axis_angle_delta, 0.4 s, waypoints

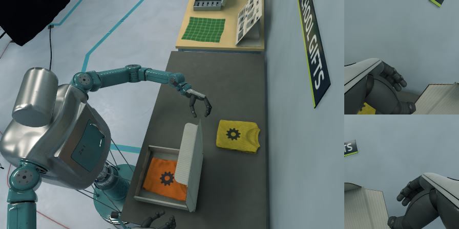R 580 -239 321, 47 78 -40, 86 -32 39, 36, tips 15 22 124, 21 72 125, 4 72 125. L 632 241 313, 22 -90 -38, -97 -24 0, 36, tips 15 -21 125, 21 -72 126, 4 -73 125. Base. Camera 755 -371 1230, -23 53 -82, 97 22 -13

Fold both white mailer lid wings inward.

right position: 3.1 -0.3 -0.7; rotation: 0.50 0.81 0.32 14.9; gripper: 3.6; thumb: 0.0 0.0 0.0; index: 0.0 0.0 0.0; middle: 0.1 -0.1 0.0
left position: 0.0 -0.2 0.0; gripper: 3.6; thumb: 0.0 0.0 0.0; index: 0.0 0.0 0.0; middle: 0.0 0.0 0.0
base: 0.0 0.0 0.0
